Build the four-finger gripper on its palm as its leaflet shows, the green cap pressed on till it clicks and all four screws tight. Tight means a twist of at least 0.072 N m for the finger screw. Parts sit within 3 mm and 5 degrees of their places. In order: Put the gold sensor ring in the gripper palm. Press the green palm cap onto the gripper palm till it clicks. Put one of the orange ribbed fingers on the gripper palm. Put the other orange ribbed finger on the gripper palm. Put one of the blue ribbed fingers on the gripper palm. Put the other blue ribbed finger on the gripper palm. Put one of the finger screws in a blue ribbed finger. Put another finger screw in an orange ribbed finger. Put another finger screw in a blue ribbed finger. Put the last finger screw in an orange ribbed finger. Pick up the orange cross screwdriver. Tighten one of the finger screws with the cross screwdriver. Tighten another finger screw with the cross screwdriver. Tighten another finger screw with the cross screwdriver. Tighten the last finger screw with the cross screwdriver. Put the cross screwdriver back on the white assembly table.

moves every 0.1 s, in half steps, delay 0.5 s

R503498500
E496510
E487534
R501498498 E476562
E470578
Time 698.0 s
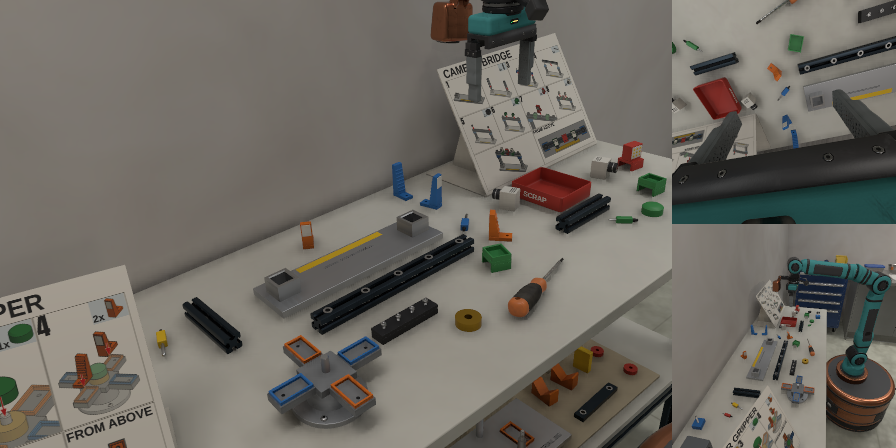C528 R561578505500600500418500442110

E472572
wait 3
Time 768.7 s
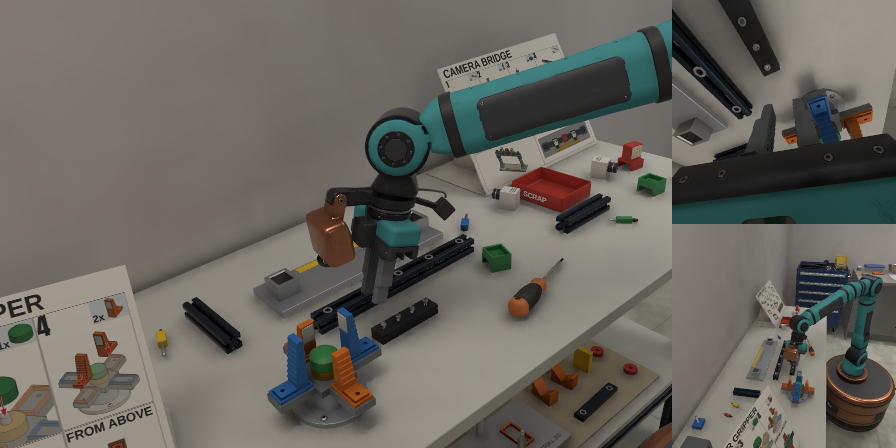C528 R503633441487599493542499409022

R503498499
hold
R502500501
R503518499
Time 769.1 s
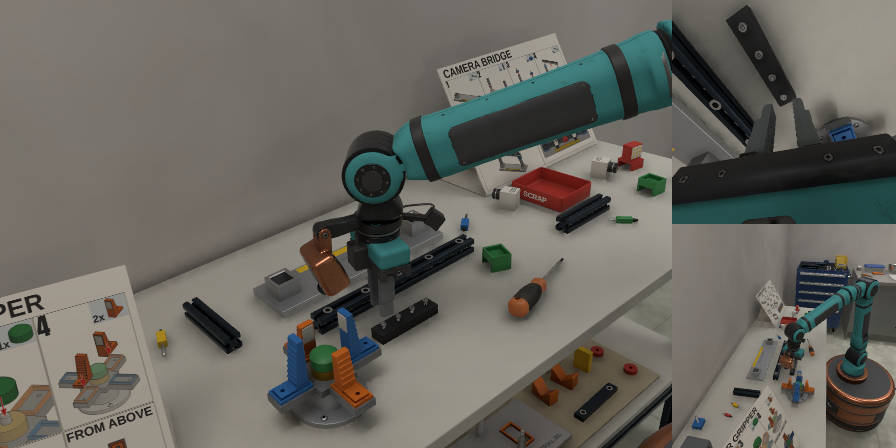C528 R504641444499600500537500407022

R503536499
R503544499
R504540500
hold
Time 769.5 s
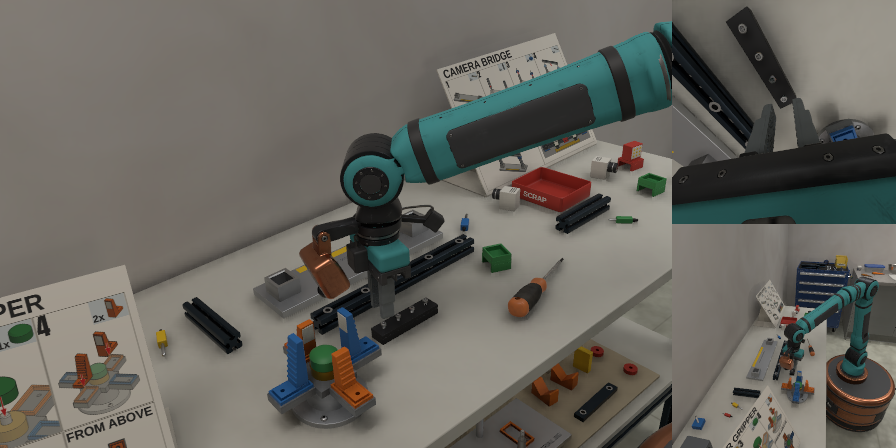C528 R504641444500600500537500407022

R503512499
hold
R503500499500500500478
hold
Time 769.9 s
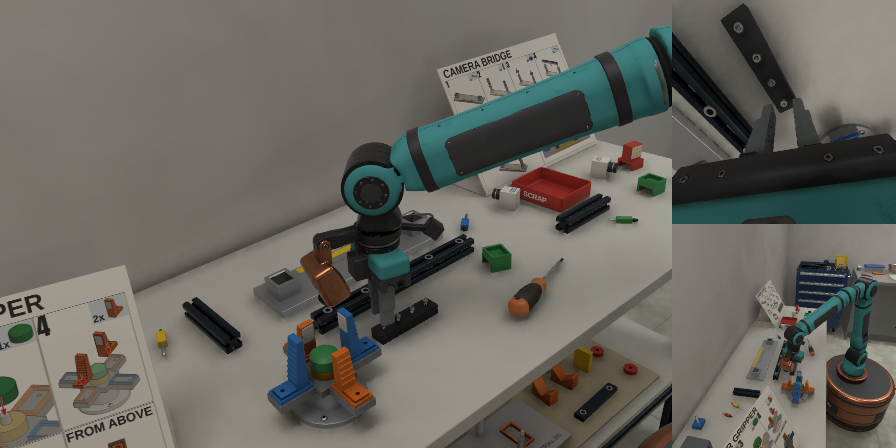C528 R504646444500600500537500407022

hold
hold
R502496501
hold
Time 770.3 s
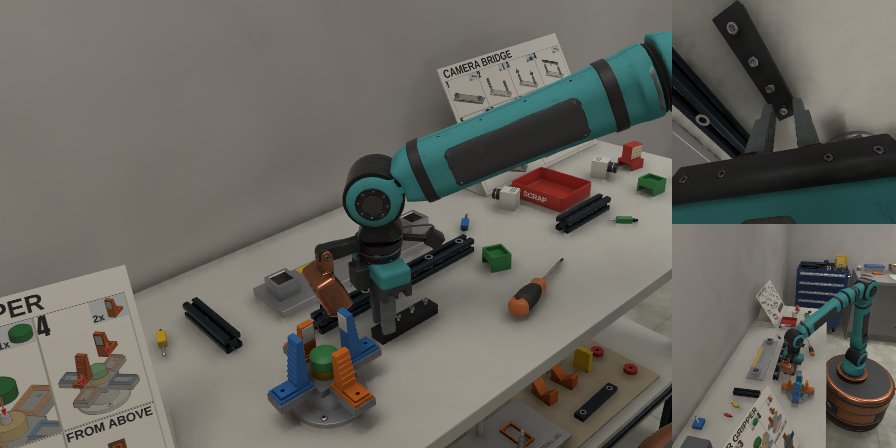C528 R505649444500600500537500407022

hold
R503494499
R503490499
R503486499
R503482499
R502480501
R502470501
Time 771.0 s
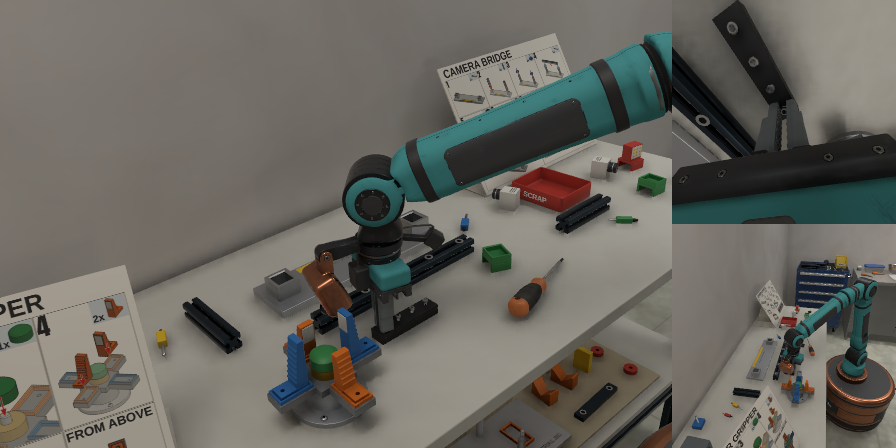C528 R505649444500600500537500407008

R500442500
R497410497500498500500
R477380482500494500500
R452366465500490500500
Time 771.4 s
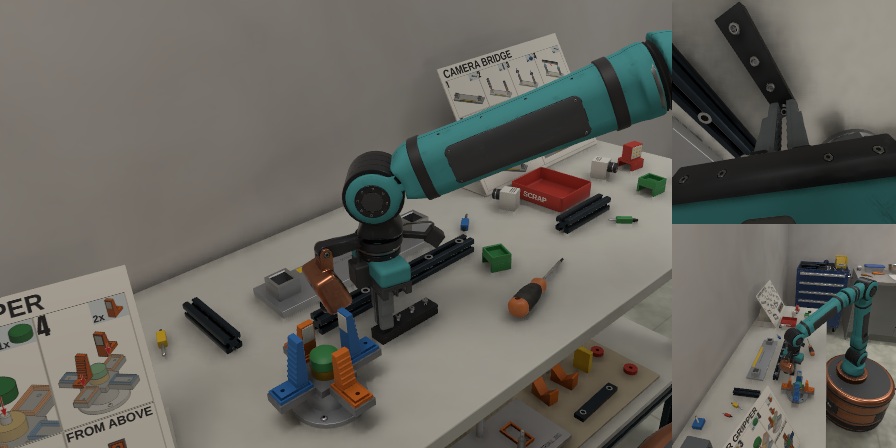C528 R505647444500600500537500407008

R415376443500488500500
R389396424500486500500
R372418409500486500500
R368428400500486500500
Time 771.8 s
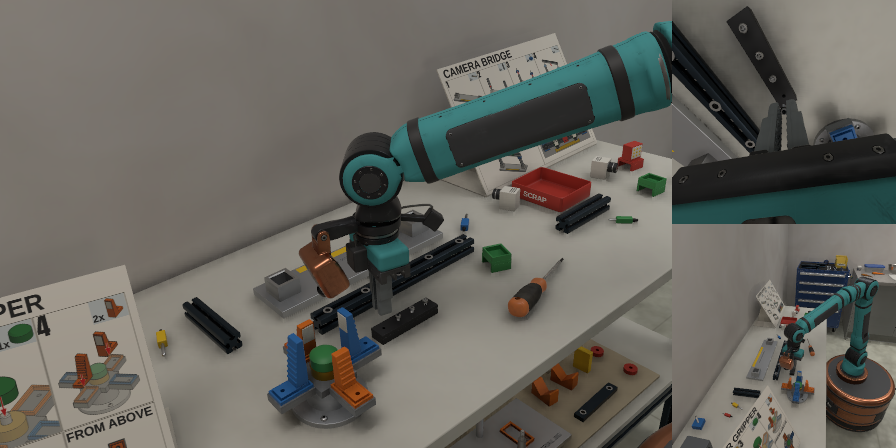C528 R504636443500600500538500408008

R377428388500484500500
R392426374499484502500
R419436360499484502500
R445460355499486502500
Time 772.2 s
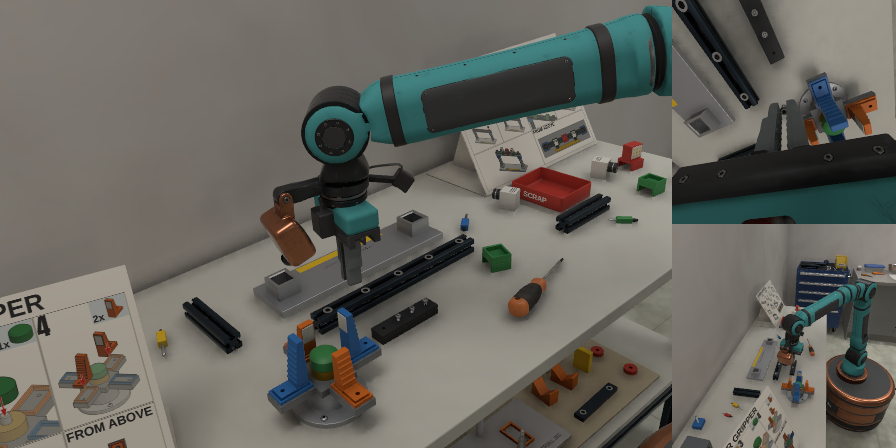C528 R489619433500600500544500410008

R473526386499486502500
R493590425500486500500
R507632467500488500500
R511642491498490499500
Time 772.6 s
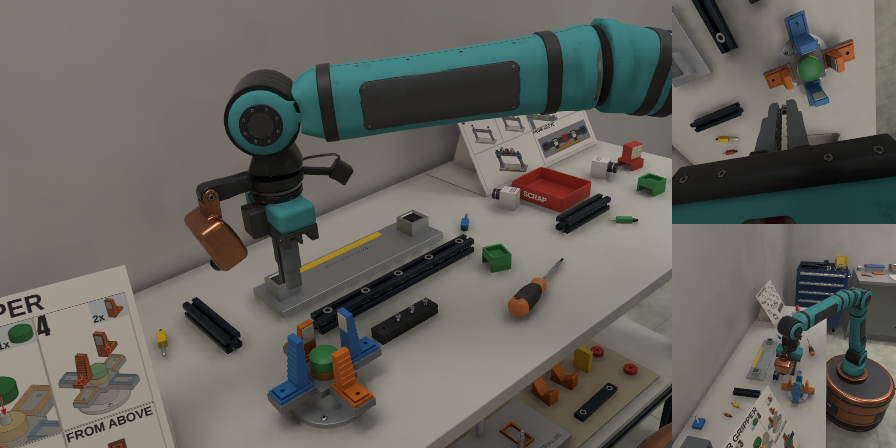C528 R471608416500600500552500414008

R514624500
R512598504499496502500
R510562503
hold
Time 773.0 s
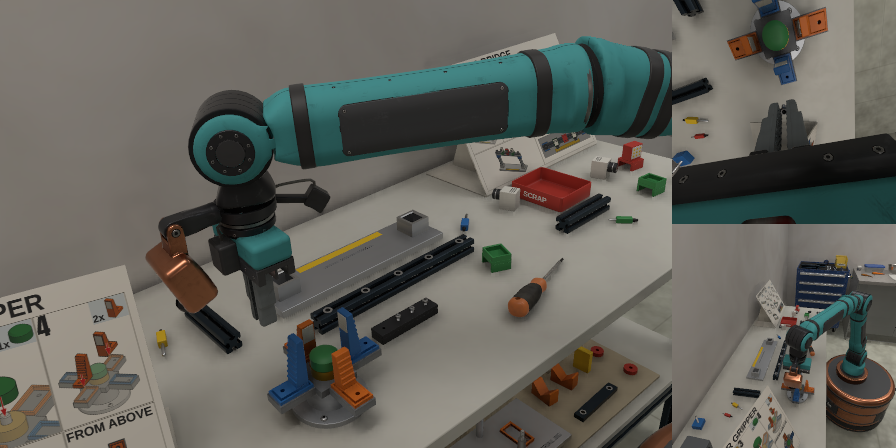C528 R467617401500600501558501418008

hold
hold
hold
hold
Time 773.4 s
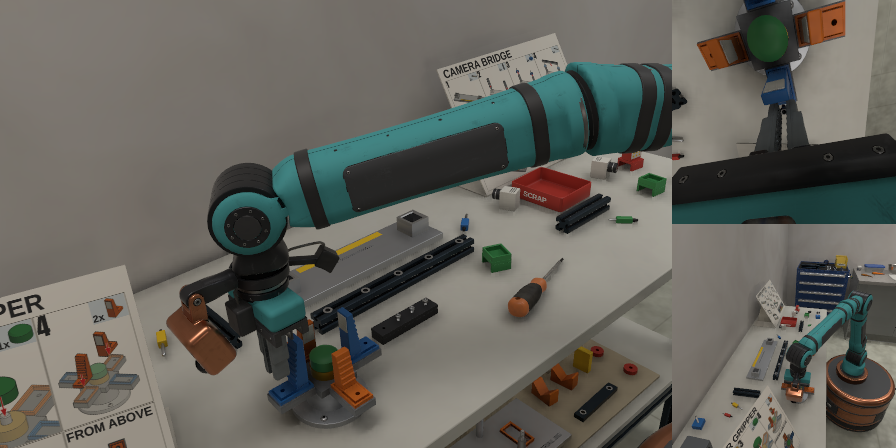C528 R469634401500600500560500420008

R503498500
R500502500
R500504500
R500504500
R503504500
R503506500
R503508500
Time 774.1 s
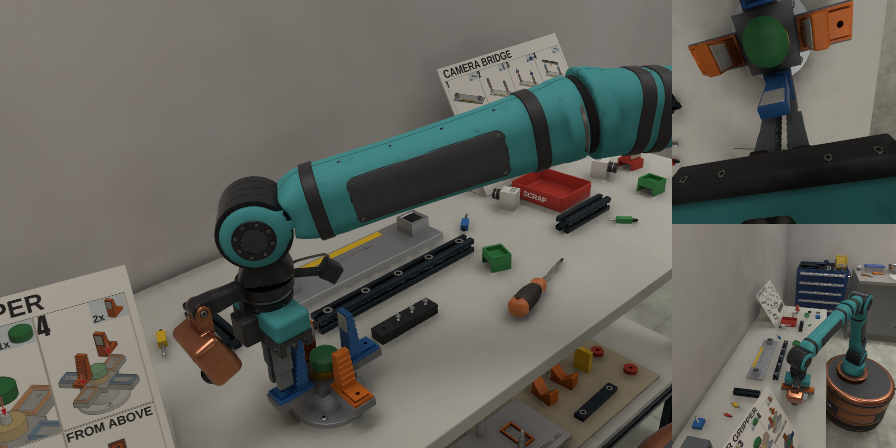C528 R469636401500600500560500420008

R503508500
R503508500
R503508500
R503506500
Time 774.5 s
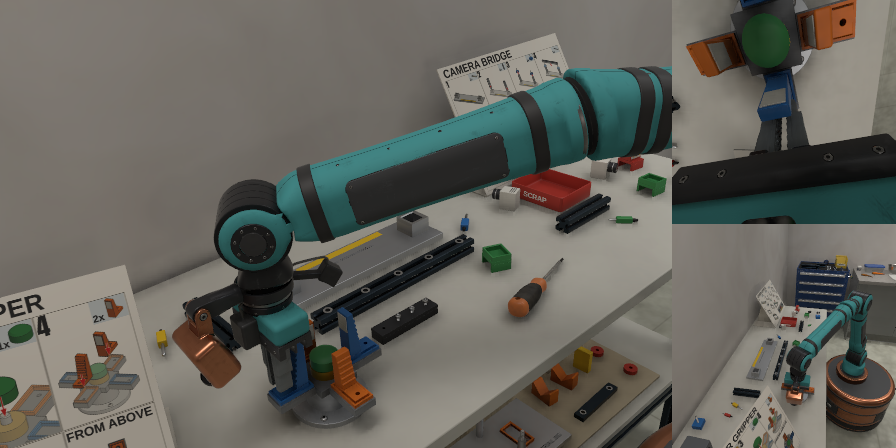C528 R469637402500600500560500420008

hold
hold
R503500500500500500512
hold
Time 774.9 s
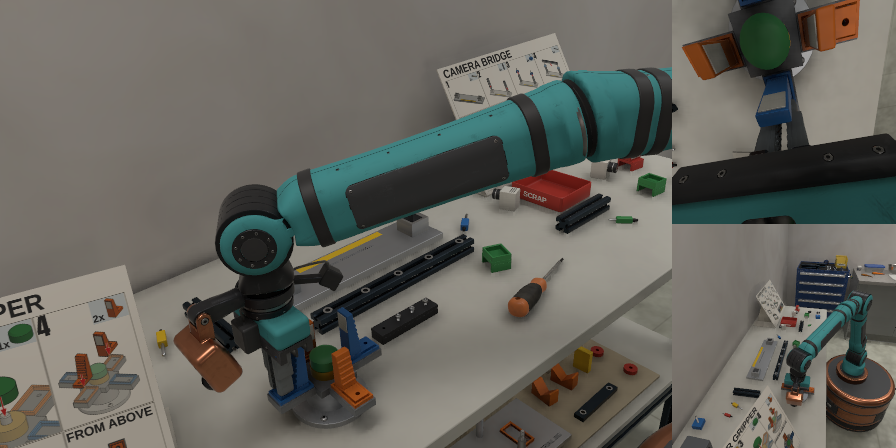C528 R469638402500600500560500420008

hold
hold
hold
hold
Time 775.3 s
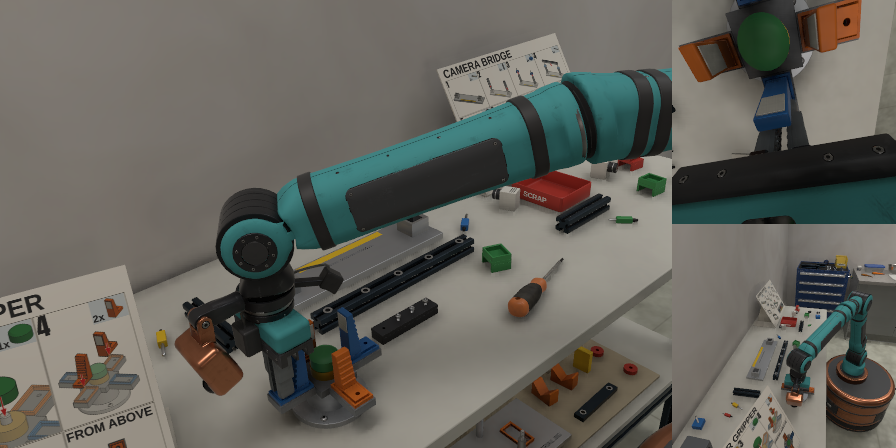C528 R469639401500600500560500420008

R501490498
R498480496
R496468495
R495454494500500500503
R496432495500492500503
R498406496500484500500
R505378504500466500500
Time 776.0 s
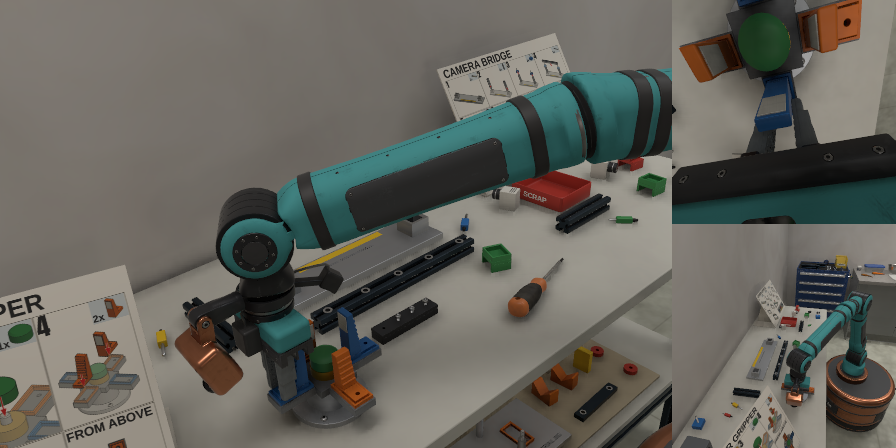C528 R469639402500600500560500420020

R516362515500448500500
R544382547500432500500
R573418580500422500500
R595466603500416500500
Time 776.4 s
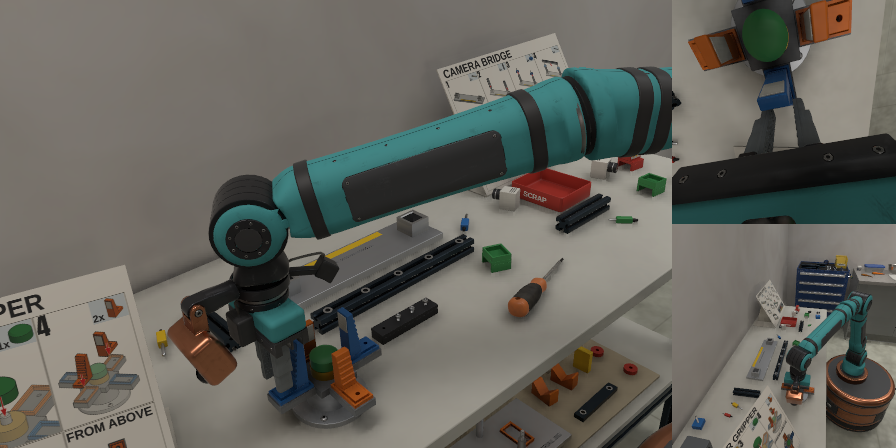C528 R468632401500600500562500421023

R602502613500414500500
R606524613500412500500
R607534612502412499500
R607538615502412500500
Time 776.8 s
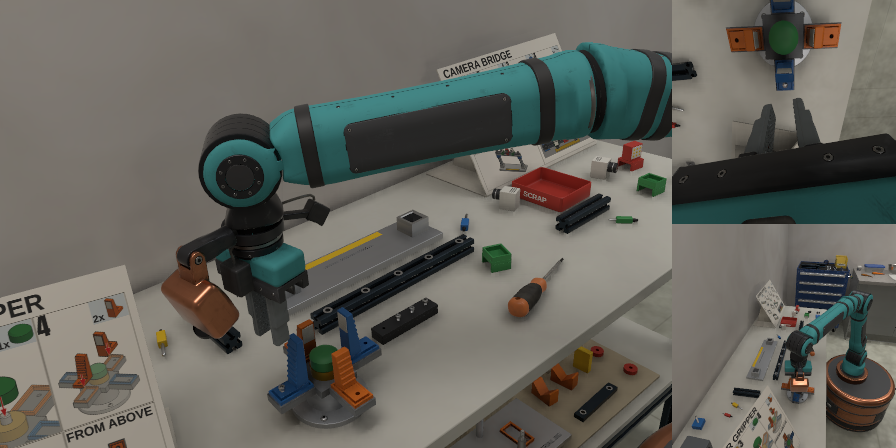C528 R471613404500600500581500441023

R607542615502412500500
R605554613500414500500
R599570606500420500500
R579588582500430498500
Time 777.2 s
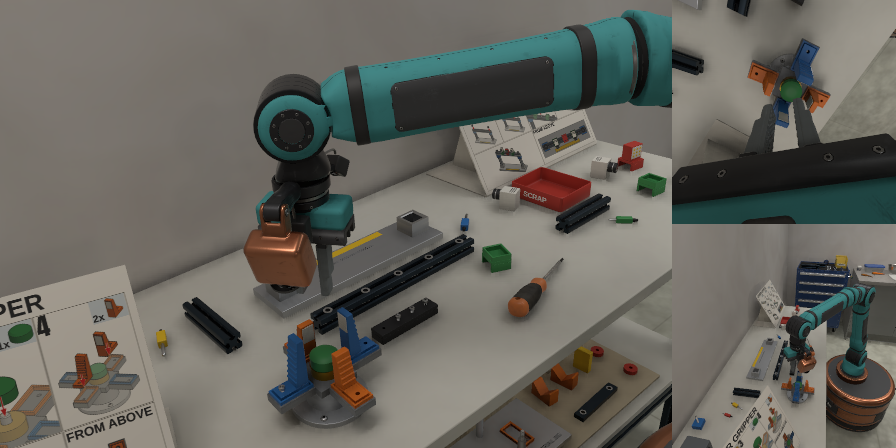C528 R486613421500600500599500483023

R555600554503442499500
R530598530503460499500
R515584514503474499500
R507556504
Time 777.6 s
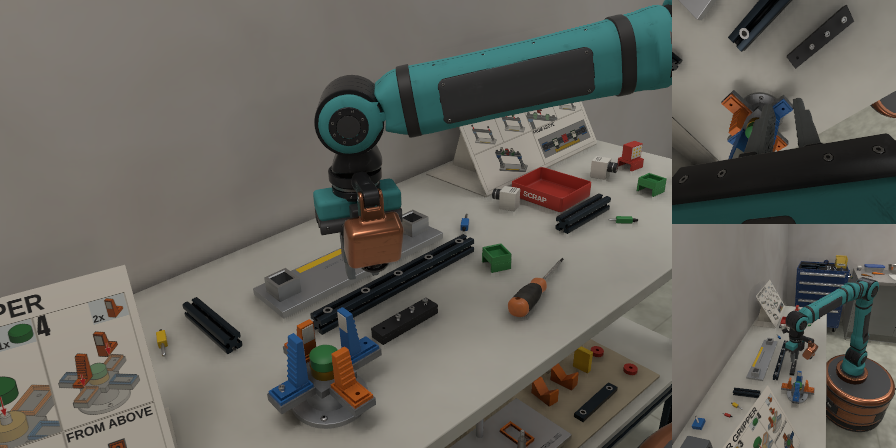C528 R502620439499600500595501530023

R504528501500494500500
R503510500
hold
hold
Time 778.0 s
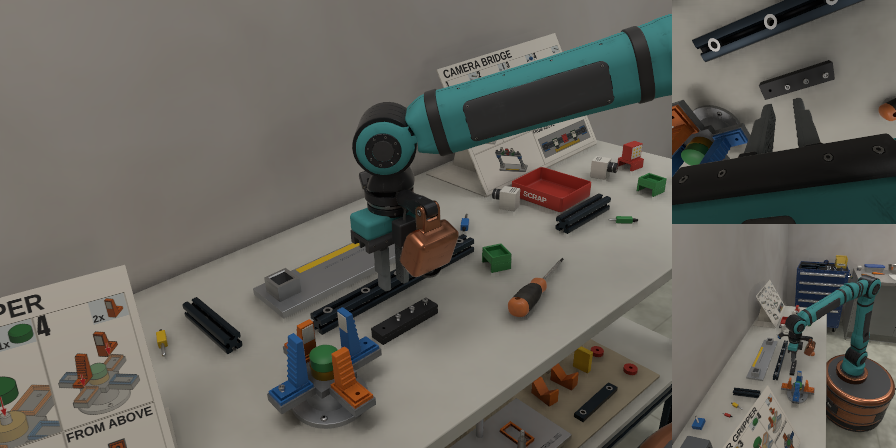C528 R510635448500600500582500557023

hold
R503518500
R503536500
R502546501
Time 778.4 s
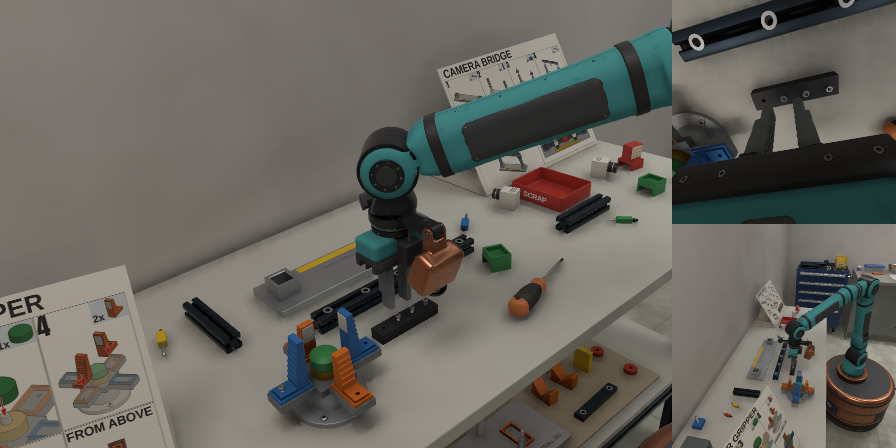C528 R510641448500600500580500560023

R503540500
R503524500
R503512500
hold
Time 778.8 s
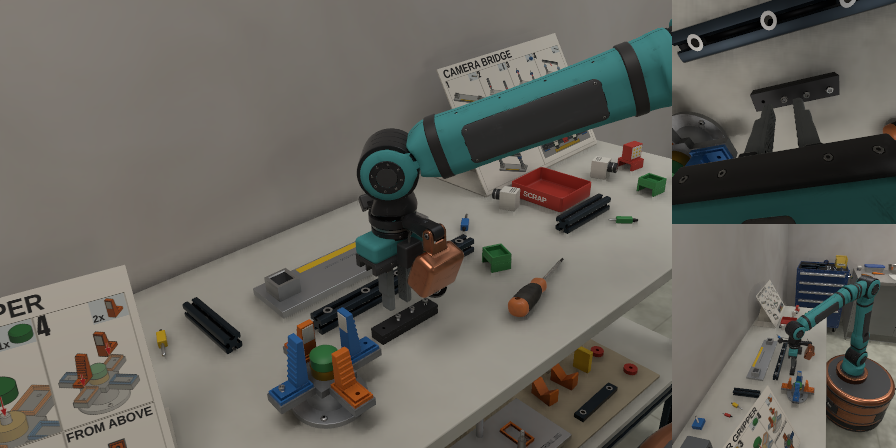C528 R510643448500600500580500560023

R503500500500500500477
hold
hold
hold
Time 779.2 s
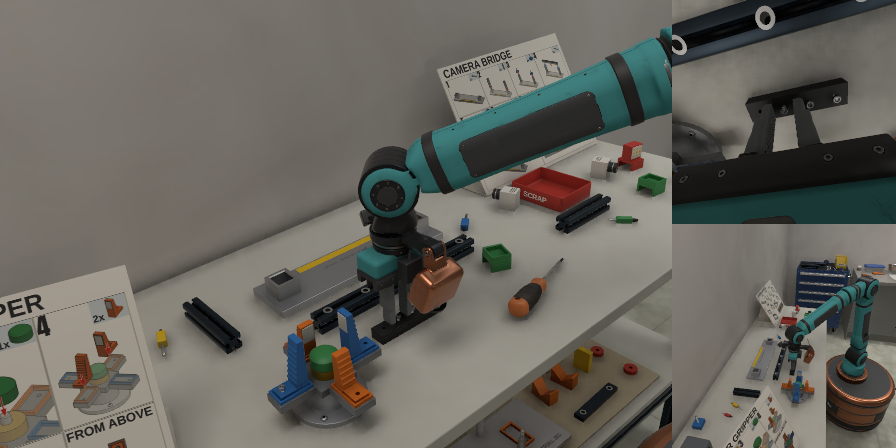C528 R510649448500600500580500560023

hold
hold
R502494501
R502490501
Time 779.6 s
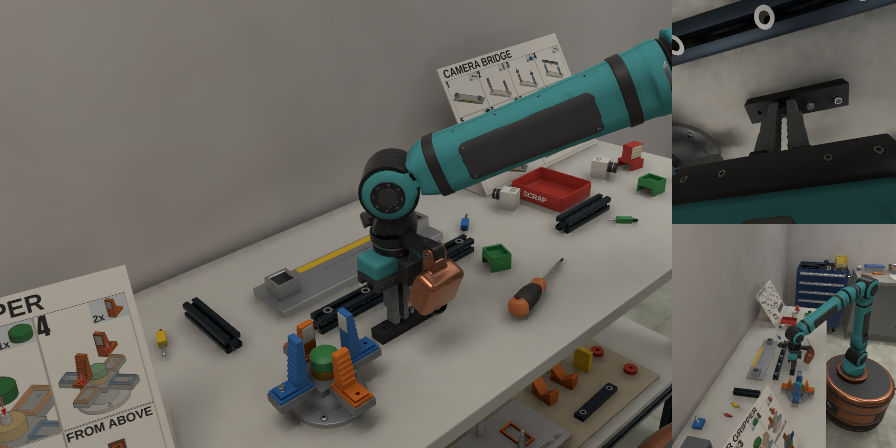C528 R510649448500600500580500560008

R503486500
R503482500
R503478500
R501470498
R503442492
R504414478
R512408434
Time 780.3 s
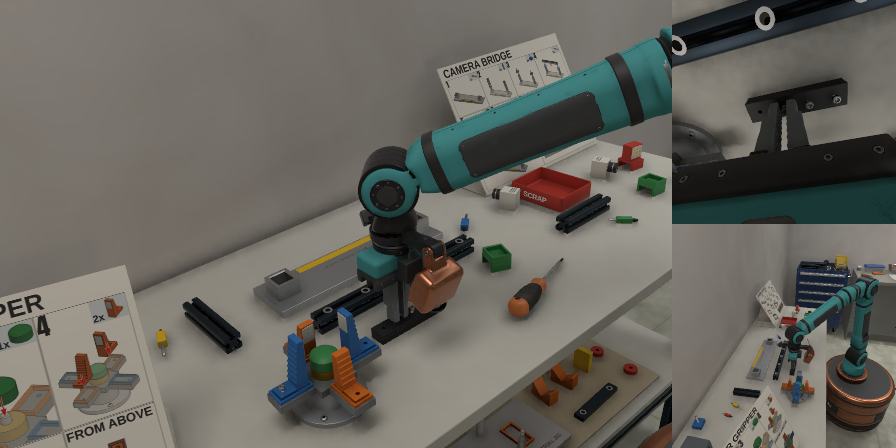C528 R510648448500600500580500560008

R516420385
R509446344
R493464325
R466476322
